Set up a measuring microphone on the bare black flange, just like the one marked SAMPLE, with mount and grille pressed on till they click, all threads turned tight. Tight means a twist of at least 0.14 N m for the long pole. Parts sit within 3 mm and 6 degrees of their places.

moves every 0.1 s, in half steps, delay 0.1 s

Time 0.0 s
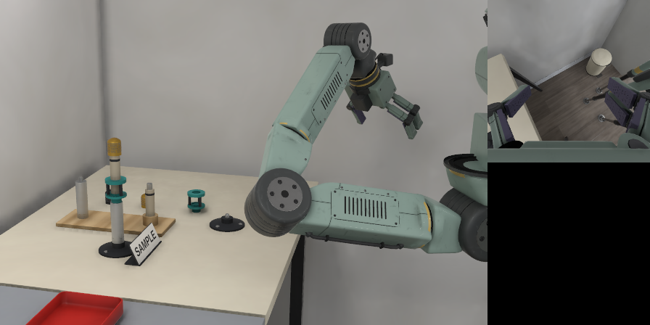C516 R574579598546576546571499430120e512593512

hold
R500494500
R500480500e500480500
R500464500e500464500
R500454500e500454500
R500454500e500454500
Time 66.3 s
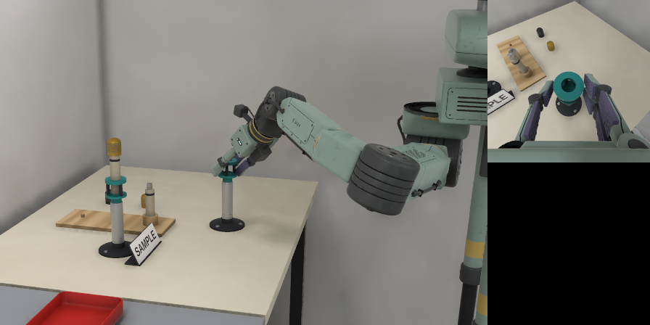C516 R490610623452569554575501566056e554580508

hold
R500500500
R500494500
R500486500
R500474500
R500462500
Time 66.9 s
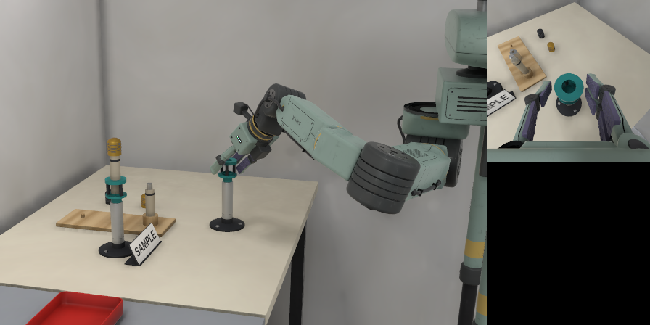C516 R489608623453569554575500566060e554580508

R493454498502496499500
R482452494502494499497
R460460488501488502500
R439472481501482502495
R421492475503476503500
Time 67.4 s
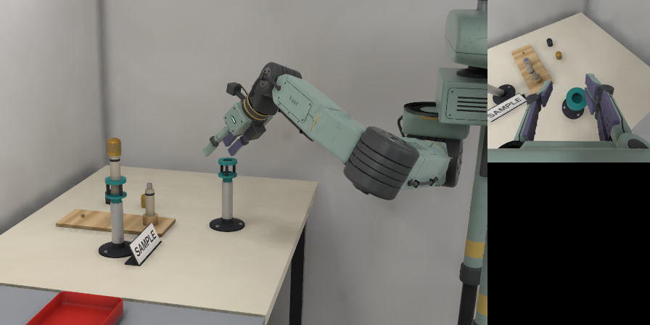C516 R481597621448569550569500572055e552573510

R411508474503472505500
R407522475503472505500
R412530479503472503500
R422540487503474503500
R438542493502478506500
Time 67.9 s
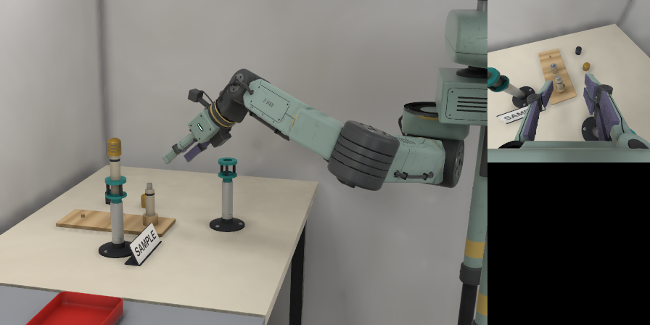C516 R460601615436566539552499586055e547572514

R456540499501484504500
R469534502501490502500
R485524504
R492514502501498502500
hold
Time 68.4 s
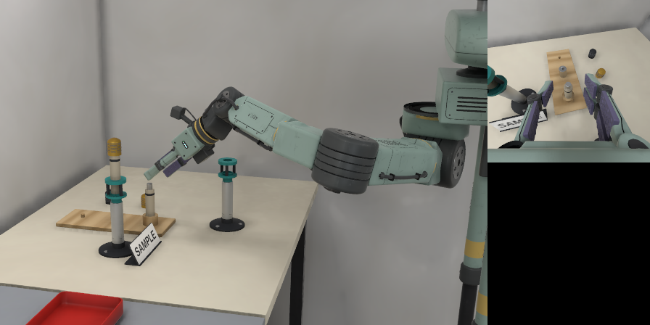C516 R451610616431564533542500591055e540576518

R498502501
R498502501
hold
hold
hold
R498506501500500500497
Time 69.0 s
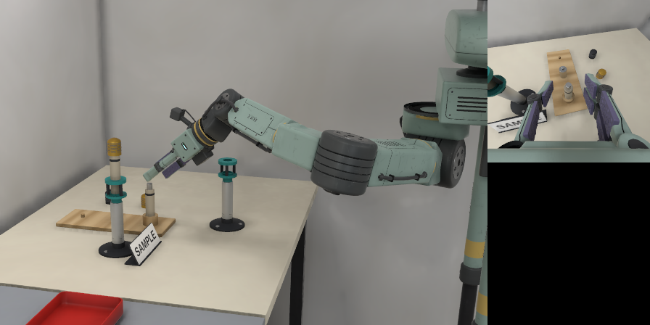C516 R450611616431564533542500591055e540577518

R497516503500500500494
R493530504
R489542505500500500494
R485548506e487518507
R485548506500500500491e487520507
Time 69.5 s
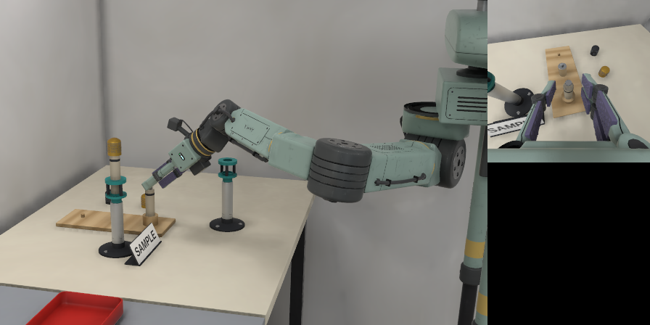C516 R448619617431564533542500591043e537581519

R487542505
R489534507500500500494
R493524504
R496516501
hold
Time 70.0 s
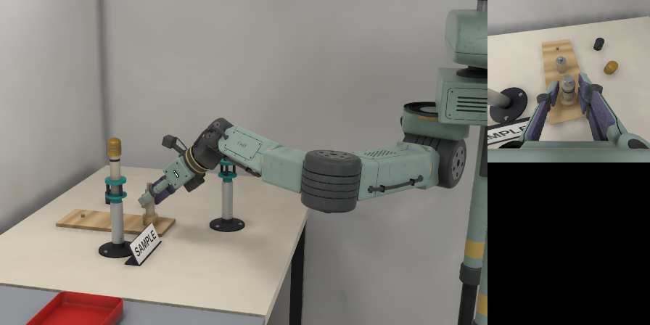C516 R445627618431564532542500591033e535586521

hold
hold
R500500500500500500475
hold
hold
hold
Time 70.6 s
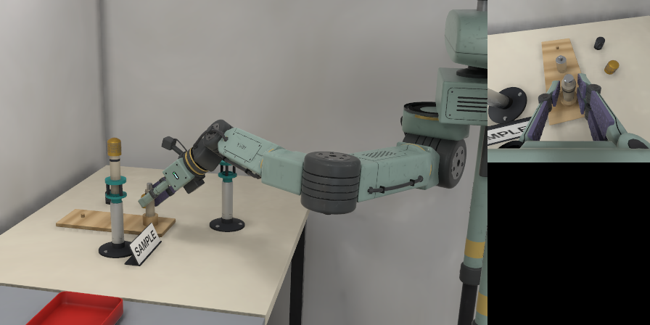C516 R445628618431564533542500591027e535586521

hold
hold
hold
hold
R500496500
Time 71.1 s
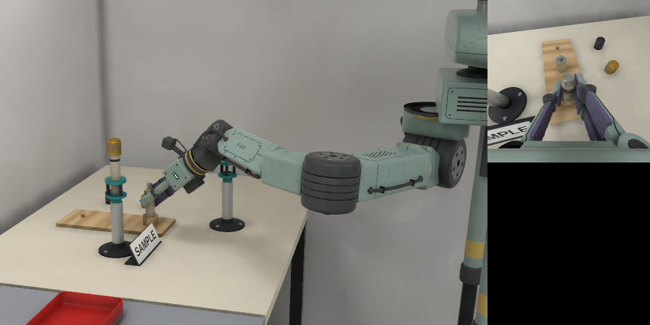C516 R445628618431564533542500591019e535586521

R500490500
R500478500
R500464500
R506448500500502500500
R513436503500506500500
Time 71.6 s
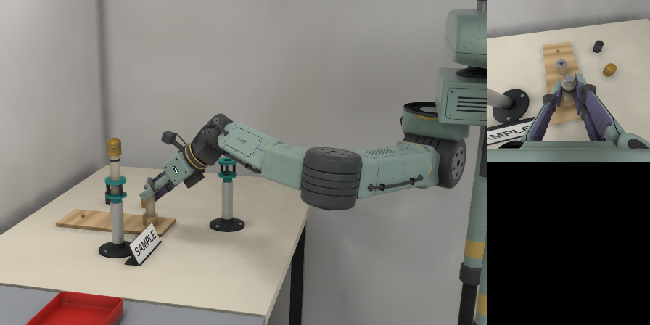C516 R445623618431564532542500591019e535583521

R526426504500508500500
R540420504500510500500e528450489
R553418507500514500500
R564420508500516500500
R570424509500516500500
